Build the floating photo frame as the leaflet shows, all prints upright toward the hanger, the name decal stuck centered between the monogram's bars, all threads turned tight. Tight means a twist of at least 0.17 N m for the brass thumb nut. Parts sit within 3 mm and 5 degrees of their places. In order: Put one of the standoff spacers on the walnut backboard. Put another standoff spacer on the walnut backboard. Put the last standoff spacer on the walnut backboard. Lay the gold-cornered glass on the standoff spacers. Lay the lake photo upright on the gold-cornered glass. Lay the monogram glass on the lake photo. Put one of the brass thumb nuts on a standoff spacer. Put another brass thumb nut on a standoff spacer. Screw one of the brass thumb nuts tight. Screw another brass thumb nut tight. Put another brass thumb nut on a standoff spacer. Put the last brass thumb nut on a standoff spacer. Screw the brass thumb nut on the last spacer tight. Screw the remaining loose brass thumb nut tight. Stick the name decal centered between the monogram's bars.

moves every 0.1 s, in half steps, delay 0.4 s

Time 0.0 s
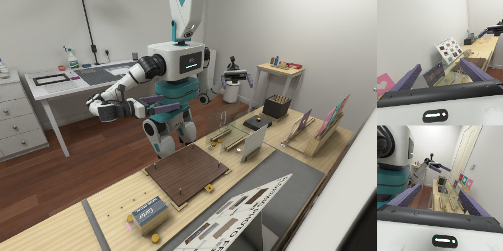C533 R482590438582507557557488419128e388607460 L568587484491509401401513510128e535642570

hold
L502500499
L507496496499498494500
L519492490497494485500e516498504
L531486483495492476500e525496508
L542480477494490466500e533494508
L554474472492486455500e541492510
L561466467491482444500e549490512
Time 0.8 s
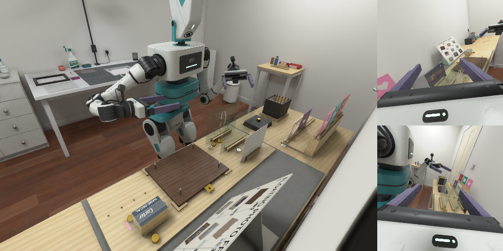C533 R482590438582507557557488419128e388607460 L569586483492509401402516509128e536642569

L570458467492478432500e556486514
L573450468492474422500e562480517
L575440471494472412500e567474520
L574430475495470400500e571466521
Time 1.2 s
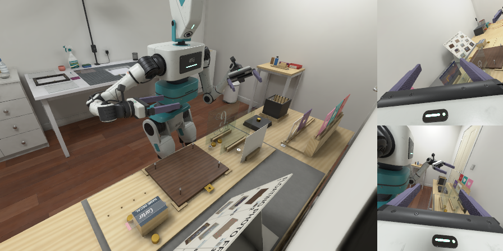C533 R482590438582507557557488419128e388606460 L579582477503505400410544499128e543641571

L567422479498466390500e572462526
L554418482499464385500e572456527
L538416489501464377500e571450531
L520420493502464371500e568444535
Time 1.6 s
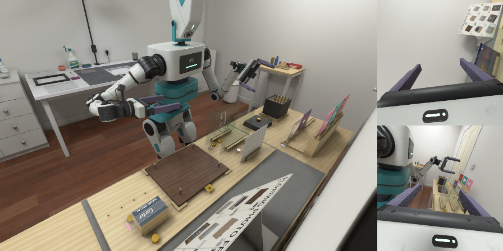C533 R482590438582507557557488419128e388607460 L595570471522492403455588483128e557636575

L503428497503464367500
L485444501505464368500
L471464501505468368500
L462486503505472369500
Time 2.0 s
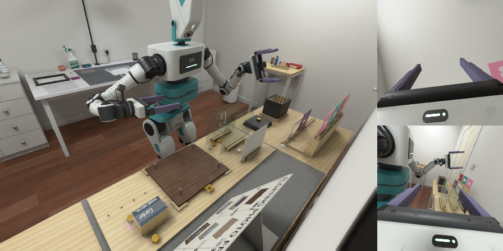C533 R482590438582507557557488419128e388607460 L606552467529468410546587484128e574626581

L464510506506476374500
L465532510508480381500e530434544
L472550516508486389500e524436545
L481562520508492399500e517444541
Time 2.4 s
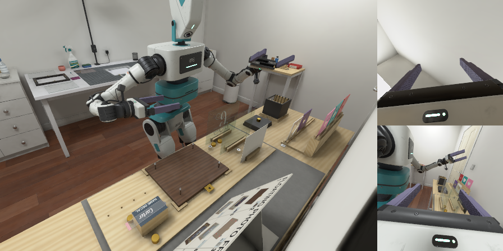C533 R482590438582507557557488419128e388607460 L602541467508450414600505507128e586613589

L490570524509496410500e511450538
L499572529509498422500e506456534
L505566530508500434500e503462530
L507558530509502447500e500472525
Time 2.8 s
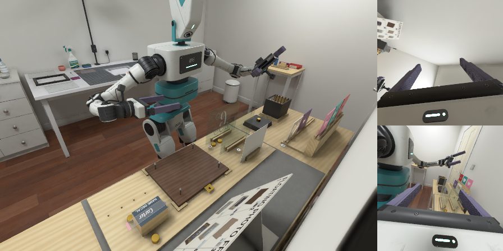C533 R482590438582507557557488419128e388607460 L595549469479462410564425517128e593599599

L508548527508504459500e499478520
L507536520507504473500e501482513
L505520512504502484500e500490508
hold
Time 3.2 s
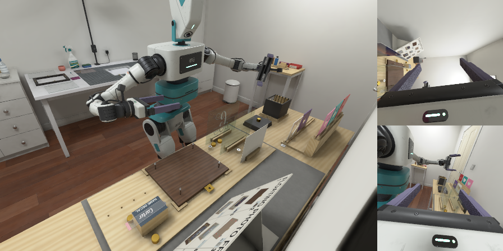C533 R482590438582507557557488419128e388607460 L595564476464484408513402512128e594590607

L500500500
hold
hold
R506524493497500514487 L485498513505502489489
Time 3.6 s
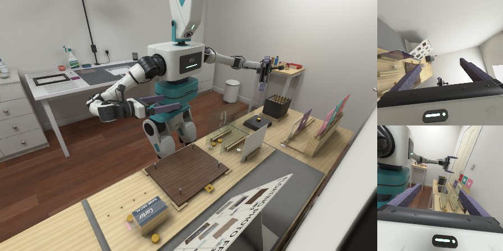C533 R482590438582507557557489419128e388607460 L596571480461495408495400508128e594586610

R512554486493500529460 L465496527508506477464
R518588478484500541460 L440492543511510462500
R524614471471500551460e497448452 L425492556516514450460
R523622464464500555500e501440445 L419490563518514443460
R520616462465506553460e503444451 L421494563520516443460
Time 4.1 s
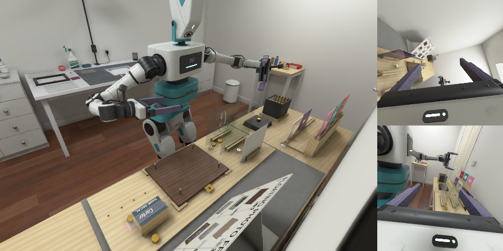C533 R483593437581514557558491419128e388606459 L594571481459499409489401506128e594585611

R515582463473522545460e499466477 L431502555520516443500
R508540465481540537469e496502507 L442506544518516443491
R501486469489558520500e488530540 L454514530518516443500
R494446472495568503500e481534561 L467522517520514443500
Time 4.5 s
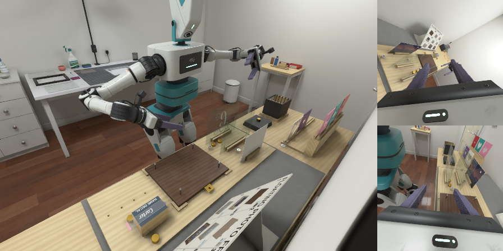C533 R488618430568554550561497420079e388595449 L578569494456527414453412497060e591574620

R491442477503562497500 L480530506520514443500
R492454484507548496500 L489534495520516443500
R496476493505526497500 L497538489519516445500
L498534489517514446500
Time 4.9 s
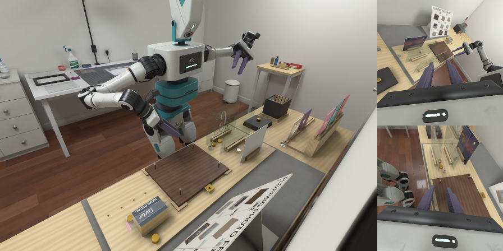C533 R489622423566573520531497405040e387594450 L566571502466556425419441493041e591567621

R502498500 L498526491512510458500
L498518493509506471500
L500510498506504485500
L500502500
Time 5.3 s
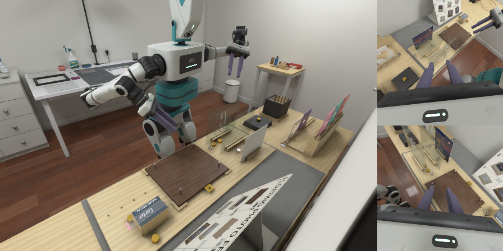C533 R487614420571571501502499400040e384598458 L564579501487577438402481497041e597561608

hold
hold
hold
B499500496
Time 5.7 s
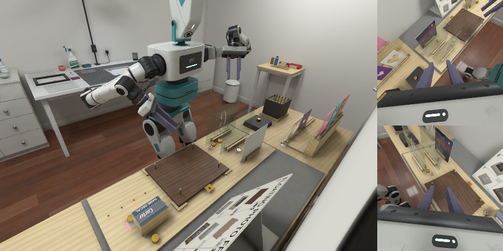C533 R488614420571571501502500400040e384598458 L564582500500582443400500501041e599556598

B498500489
B496500482
B494500475
R498500501 B493500467
L498500500 B492500460
R498502500 B490501454
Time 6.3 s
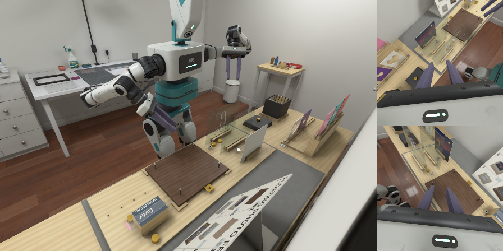C533 R486614420571571500501500400040e383598460 L563582499498582443400500503041e600556596

B489501448
B488501442
B486500437
R498500500 B485501432
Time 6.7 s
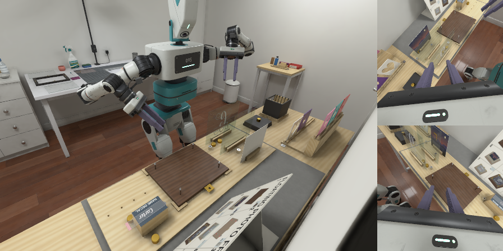C533 R471614422570571494491500400040e373598471 L556582493493582443401500512041e602556586

L498500500 B485501428
B484501425
B483501422
B483501420
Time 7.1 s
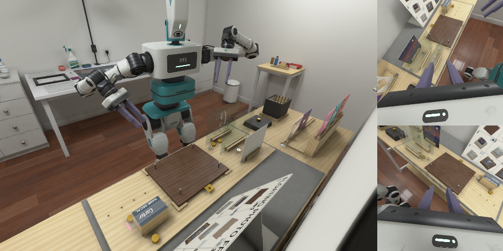C533 R446614429568571481474500403040e358598495 L542582483483582445404500530041e604556567

B483502419
B483502418
B483501418
B483501418
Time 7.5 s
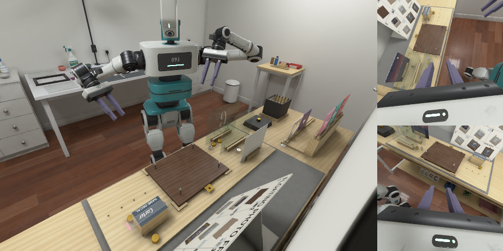C533 R416614444562571466453500412040e345598528 L522582475471582451414500551041e601556542

B483501419
B483501421
B483501425
B484501428
